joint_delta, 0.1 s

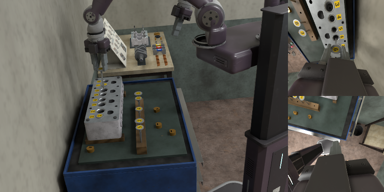R joints -43 21 19 102 39 26 -78, 344 160 272, 2 40 -92, 100 -4 0, 0. L joints 56 39 7 92 0 40 75, 312 561 221, 0 1 -100, 76 65 1, 32. Torso joints 957. Base. Camera -854 950 736, 78 -39 -48, -48 -87 -8

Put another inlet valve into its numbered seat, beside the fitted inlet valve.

R500500500500499500501500 L500505502498500496500490 B500500500
